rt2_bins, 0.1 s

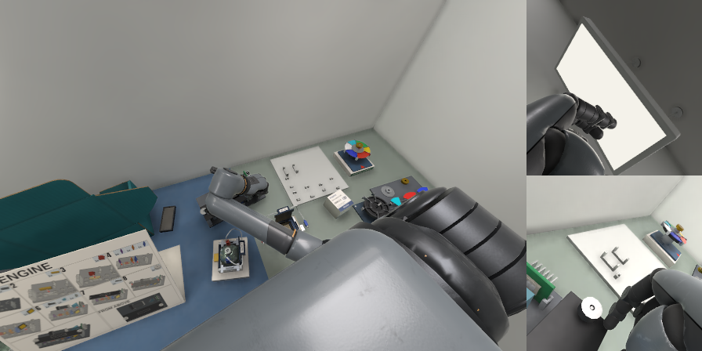R 461 -201 932, 1 -1 -100, 13 -99 1, 17, tips 16 23 123, 26 70 125, 6 44 75, -13 40 67. L 369 297 1713, 26 -60 76, -39 -78 -48, 96, tips 17 13 122, 29 -106 123, 6 -107 125, -18 -107 121. Base. Head -30 54. Camera 114 -36 1576, 51 -29 -81, -50 -87 0

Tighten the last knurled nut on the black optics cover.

0 127 124 128 128 128 142 210 128 128 128 128 127 128 128 128 128 128 128 128 128 128 128 128 128 128 0 128 128 128 128 128 128 128 128 128 128 128 128 128 128 128 128 128
